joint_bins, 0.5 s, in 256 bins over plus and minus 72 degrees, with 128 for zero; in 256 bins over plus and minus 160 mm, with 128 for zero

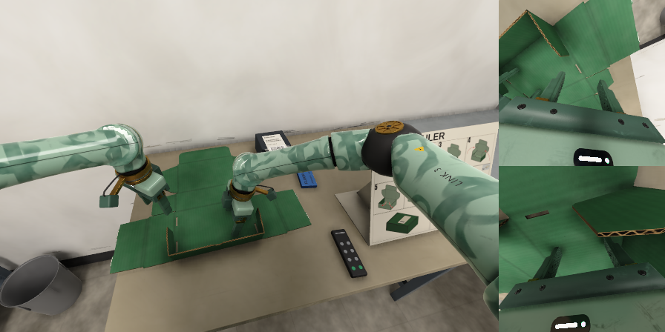R joints 87 20 -112 81 109 -60 -16, 496 -52 17, 0 26 -97, -100 -2 0, 80. L joints 97 29 -106 88 115 -84 40, 524 139 117, 4 -5 -100, 67 74 -1, 61. Torso joints 347. Base. Camera 142 -20 568, 71 -17 -68, -24 -97 0

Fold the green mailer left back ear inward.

128 128 128 128 128 128 128 185 119 120 126 97 125 140 156 164 128 128 128 128
